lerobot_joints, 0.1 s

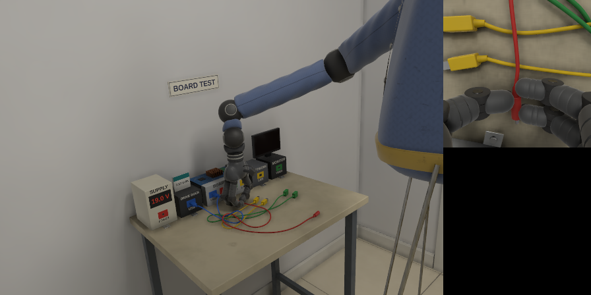R joints 58 40 -83 86 -74 -22 45, 741 -274 8, -1 0 -100, 9 100 0, 2, tips 0 -15 158, 15 7 160, -15 13 160. Torso joints 916. Base. Camera 53 648 585, 60 -74 -29, -79 -60 -10
{"j1.pos": 58.4, "j2.pos": 40.4, "j3.pos": -82.6, "j4.pos": 85.5, "j5.pos": -74.0, "j6.pos": -22.3, "j7.pos": 45.4, "grip.pos": 1, "thumb_x.pos": 0.0, "thumb_y.pos": -14.8, "thumb_z.pos": 157.7, "index_x.pos": 15.2, "index_y.pos": 7.2, "index_z.pos": 160.3, "middle_x.pos": -15.2, "middle_y.pos": 12.7, "middle_z.pos": 159.6, "t1.pos": 915.6, "forward.pos": 0.0, "left.pos": 0.0, "turn_left.pos": 0.0}

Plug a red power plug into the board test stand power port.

{"j1.pos": 58.0, "j2.pos": 42.1, "j3.pos": -81.0, "j4.pos": 87.4, "j5.pos": -73.0, "j6.pos": -20.8, "j7.pos": 46.1, "grip.pos": 0, "thumb_x.pos": 0.0, "thumb_y.pos": 9.4, "thumb_z.pos": 140.2, "index_x.pos": 15.2, "index_y.pos": -14.8, "index_z.pos": 145.4, "middle_x.pos": -15.2, "middle_y.pos": -7.8, "middle_z.pos": 146.8, "t1.pos": 915.7, "forward.pos": 0.0, "left.pos": 0.0, "turn_left.pos": 0.0}
